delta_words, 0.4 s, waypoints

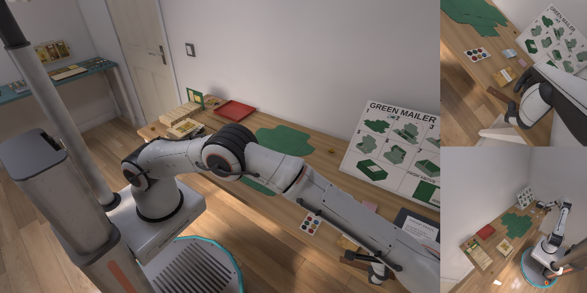R 360 724 344, 1 100 2, 42 -2 91, 15, tips 24 41 155, 25 93 156, 9 62 105, -14 57 94, -31 55 85. Base. Camera 749, -6 60 80, 99 10 0

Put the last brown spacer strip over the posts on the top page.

R right 1 down 33 near 1 tipaway 1 open 1t500500500i500500500m500500499r500500500l500500500
